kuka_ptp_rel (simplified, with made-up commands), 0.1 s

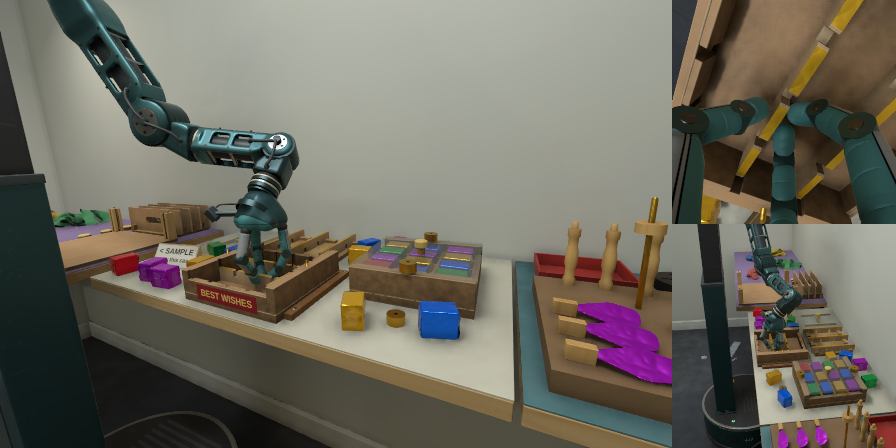R joints 72 22 60 -39 -98 -69, 132 -388 44, -3 1 -100, 100 -5 -3, 15, tips 0 -22 151, 11 6 152, -11 6 152. Torso joints 811. Base. Camera -318 -777 261, 87 44 -21, 44 -90 -4

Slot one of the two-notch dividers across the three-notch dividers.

PTP_REL {A1 0.00, A2 -0.41, A3 2.25, A4 -0.19, A5 -1.42, A6 -1.17}
GRIP(22.4)
SET_middle({middle_x -1.4, middle_y -0.2, middle_z 0.2})
